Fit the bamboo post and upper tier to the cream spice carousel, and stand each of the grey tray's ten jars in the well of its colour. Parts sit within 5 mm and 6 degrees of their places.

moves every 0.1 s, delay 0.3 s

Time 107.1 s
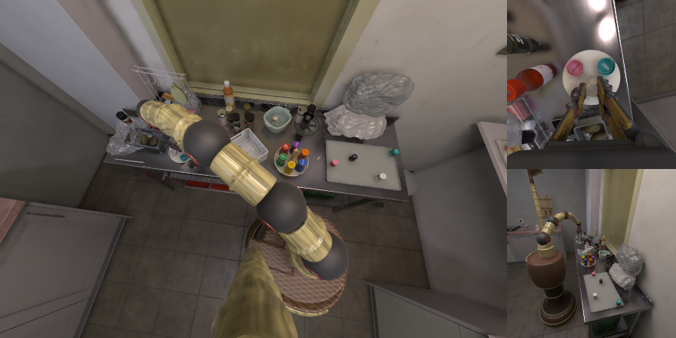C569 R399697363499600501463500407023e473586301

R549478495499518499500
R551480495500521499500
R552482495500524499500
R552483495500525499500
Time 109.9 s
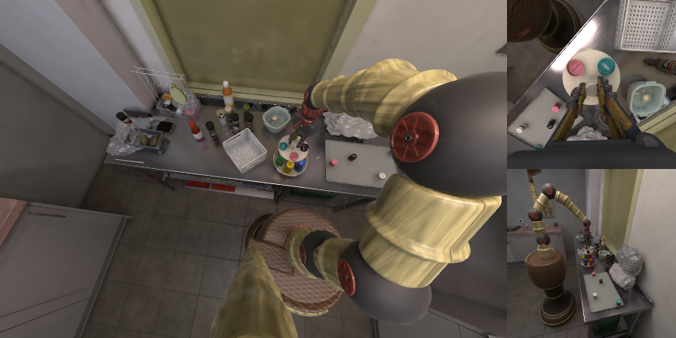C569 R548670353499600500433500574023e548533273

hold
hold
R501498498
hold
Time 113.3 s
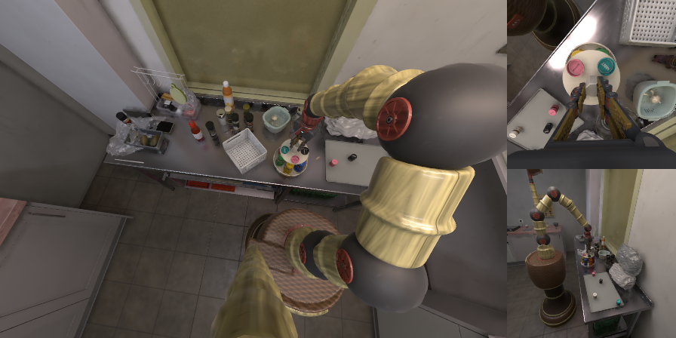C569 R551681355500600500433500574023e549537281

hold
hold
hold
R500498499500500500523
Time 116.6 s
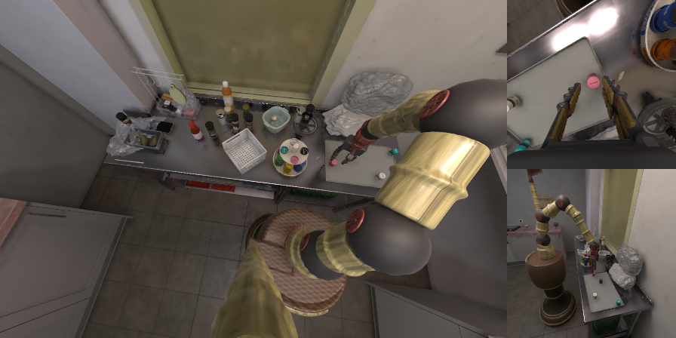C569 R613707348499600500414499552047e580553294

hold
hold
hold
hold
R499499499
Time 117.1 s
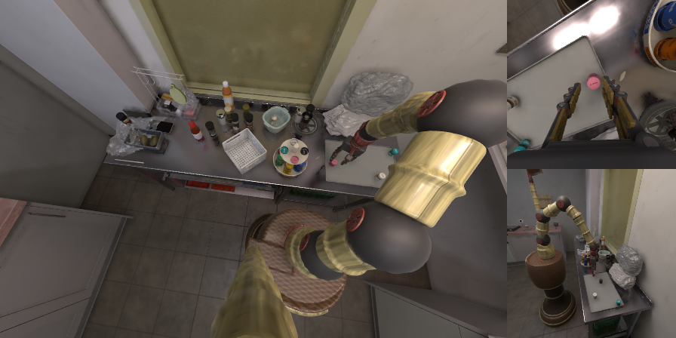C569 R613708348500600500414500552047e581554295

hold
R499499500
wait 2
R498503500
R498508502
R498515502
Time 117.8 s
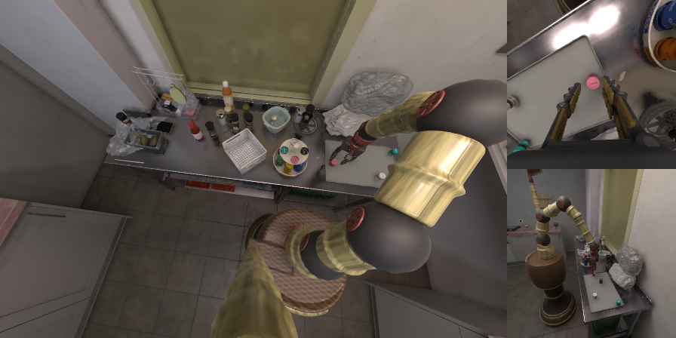C569 R613708349500600500414500552047e581554295

R499519501
R499518500
R499512499
R499504498
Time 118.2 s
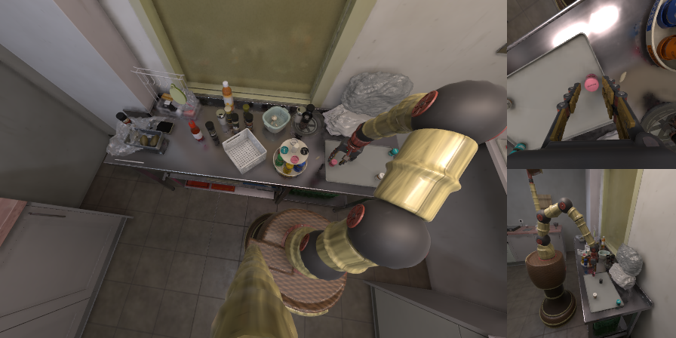C569 R612714350500600500414500552047e582557298

hold
R500498499
R500499500
hold
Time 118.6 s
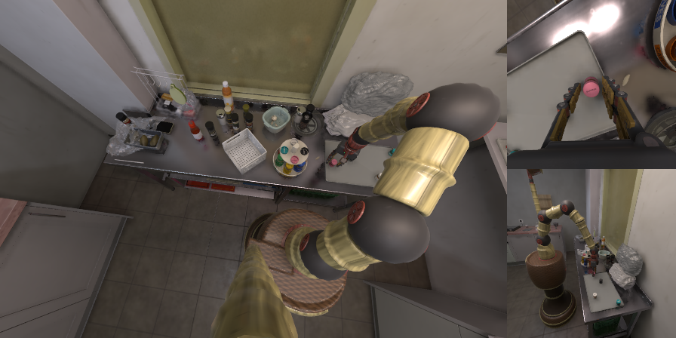C569 R612718349500600500414500551047e583561300

hold
hold
R499498499500500500480
hold
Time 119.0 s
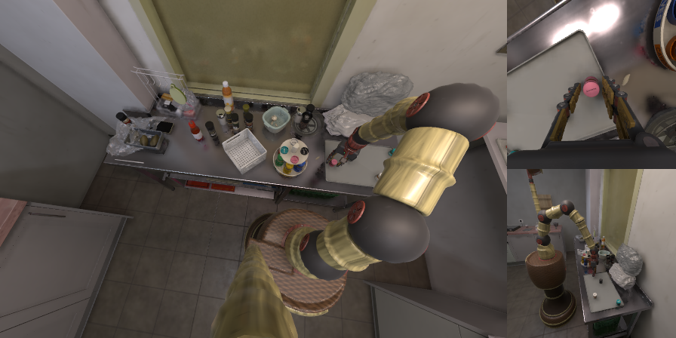C569 R612719350500600500414500552047e584561301

hold
hold
hold
hold
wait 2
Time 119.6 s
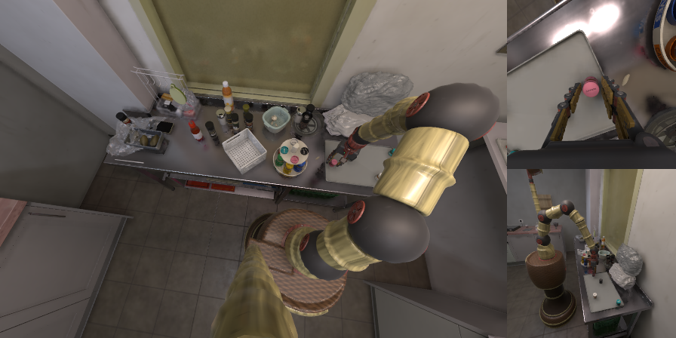C569 R612718350500600500414500551041e583561301

hold
R500499499501500500494
R500498499
R500493498500500500500
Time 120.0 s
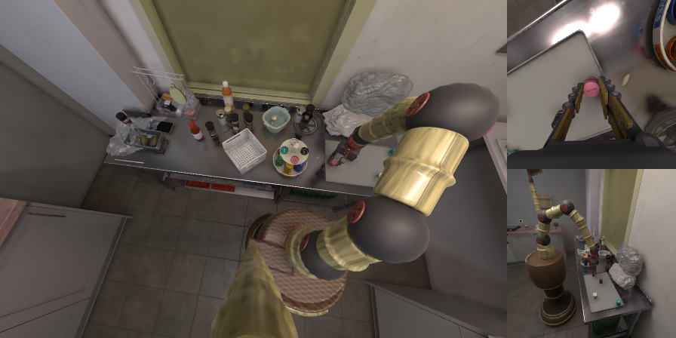C569 R612718350500600500414500552032e584561301

R499486499
R498475499
R495464497500499500500
R489455494500497500500
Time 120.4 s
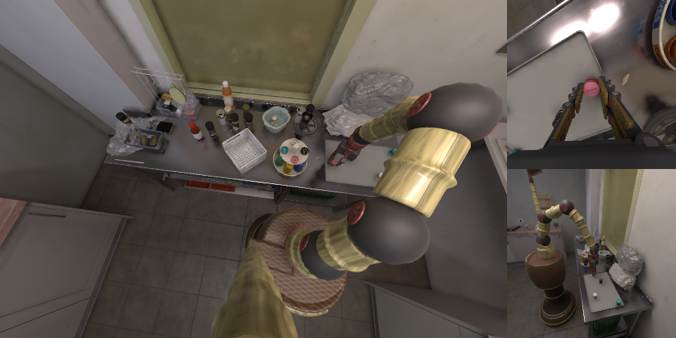C569 R612717349500600501414500552032e583560300

R481452490500495500500
R473456486499491500500
R465462482499488501500
R459471480499487501500
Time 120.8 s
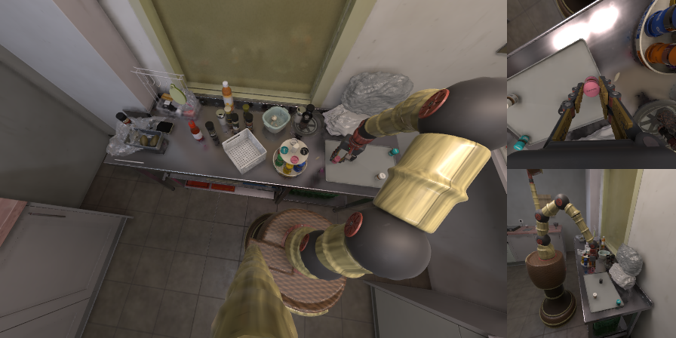C569 R608701348501600501413500549032e578551292

R456477479499487501500
R453482478499487501500
R452483479500487501500
R450484484500487501500
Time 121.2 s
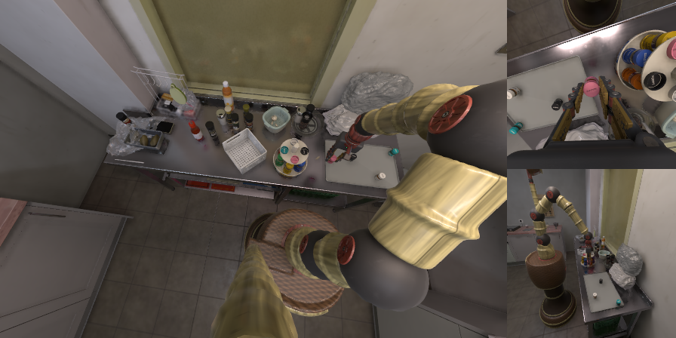C569 R594687341501600501406501533032e566539279

R450483491499487501500
R451484503499488501500
R453487515499491502500
R459493519499495502500
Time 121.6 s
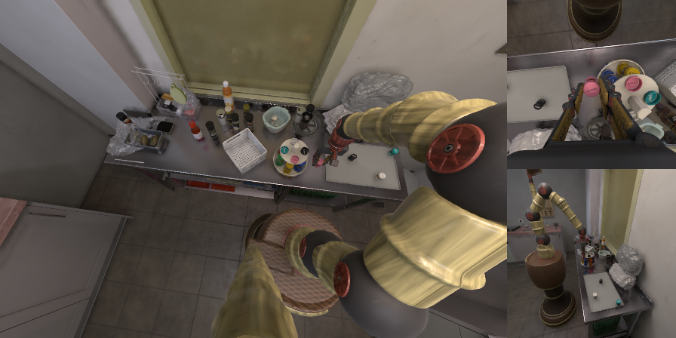C569 R573680334501600501401501515032e556533267

R467498519500497502500
R480504512
R491508504
hold
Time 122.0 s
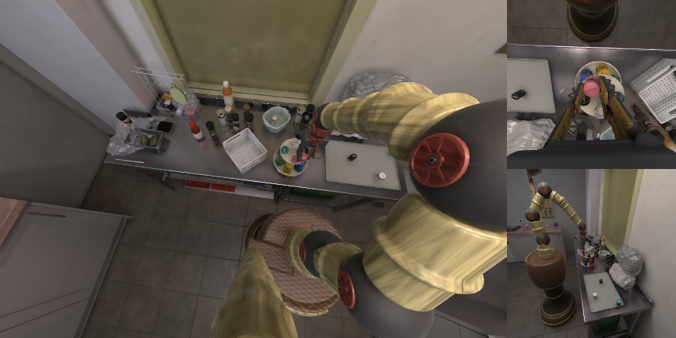C569 R554676340501600499400501504032e550532266

R500501499
hold
hold
hold
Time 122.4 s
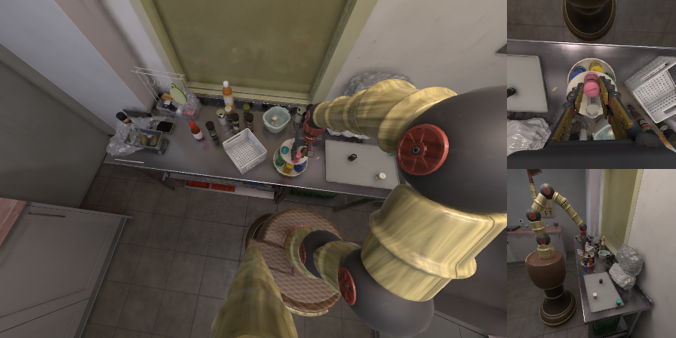C569 R550678342500600500400500503032e549533269

hold
hold
R502498498
hold
hold
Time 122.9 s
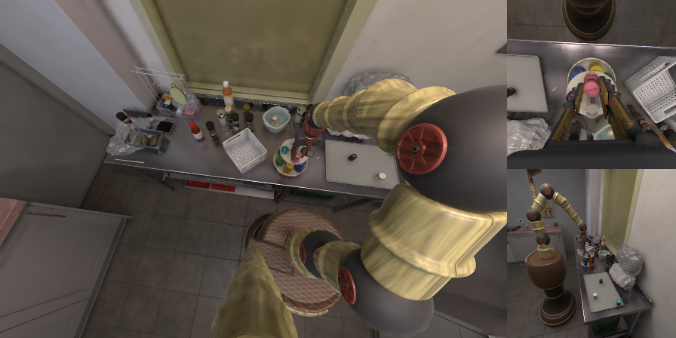C569 R550679342500600500400500503032e549533270

hold
R501500499
R501502499
R501503499
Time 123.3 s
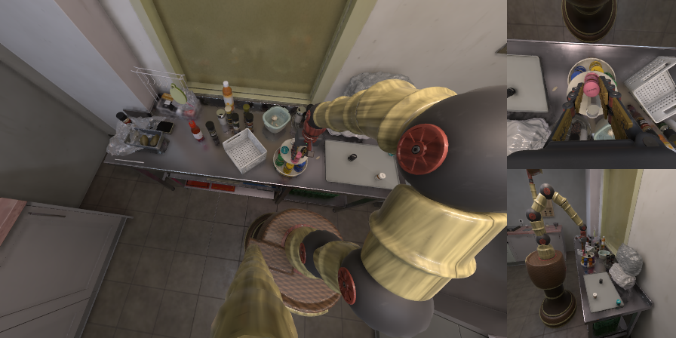C569 R550678342500600500400500503032e549533269

R500504499
R500504499
R501504498
R501504498
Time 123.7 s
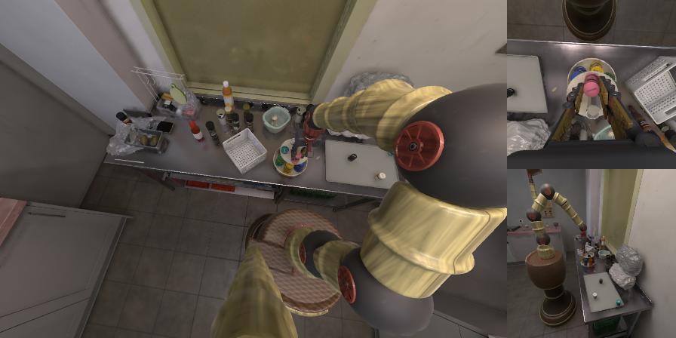C569 R550680342500600500400500503032e549534270

R502504499
R502504500
R502502499
hold
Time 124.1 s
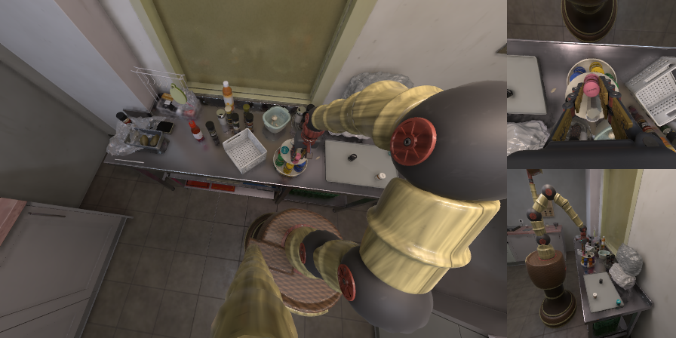C569 R550683342500600500400500503032e549534272

hold
R501498499500500500515
hold
hold
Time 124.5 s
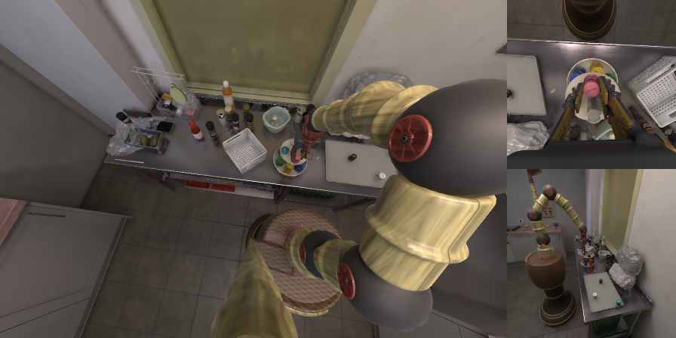C569 R551684342500600500400500503032e549535273

hold
hold
hold
hold
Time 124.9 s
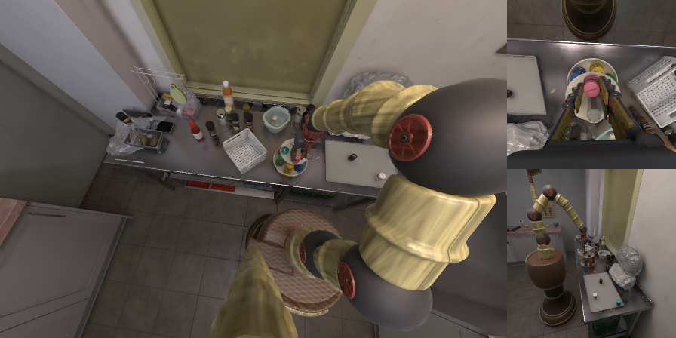C569 R551684342500600500400500503035e549535273

R501495499
R501489499
R501478499
R502468498
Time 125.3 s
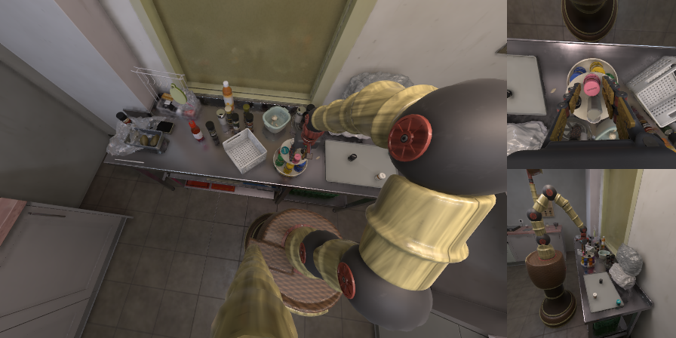C569 R551684342500600500400500503047e549535273

R507460500500501500500
R514457501500502500500
R526467504500504500500
R538482506500506500500
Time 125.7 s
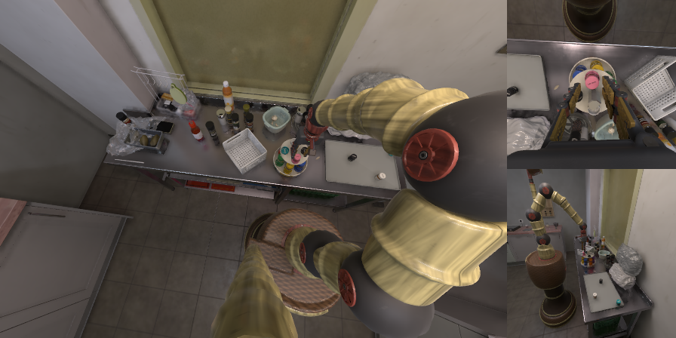C569 R552673342500600500400500503047e549532267

R546499507499508500500
R549512507499510499500
R549520507500512499500
R548523507500513499500
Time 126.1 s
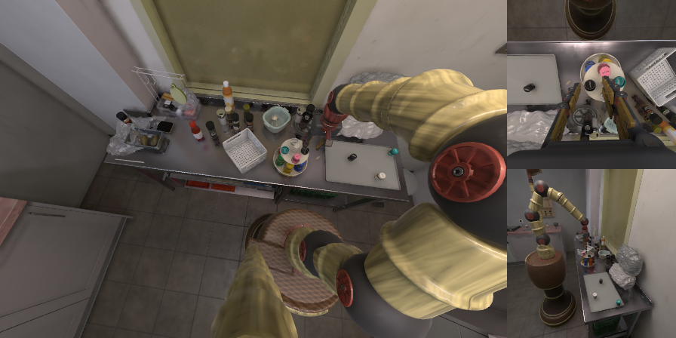C569 R564662345499600501400499510047e551529262

R548524506500513499500
R548525506501512499500
R547525506501512498500
R547526506500513498500
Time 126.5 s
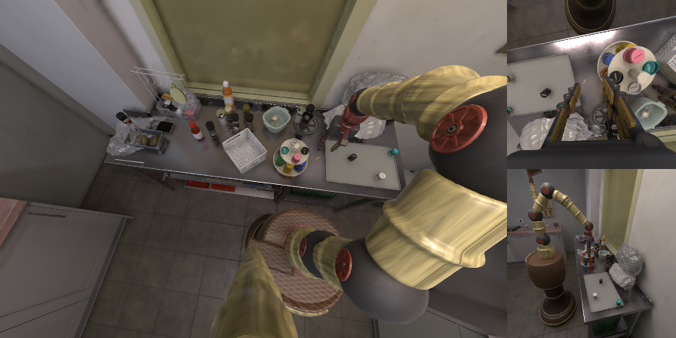C569 R584671348499600500404499527047e558533271

R547526506500513499500
R547526507500512499500
R547526507500512499500
R547526506501511499500
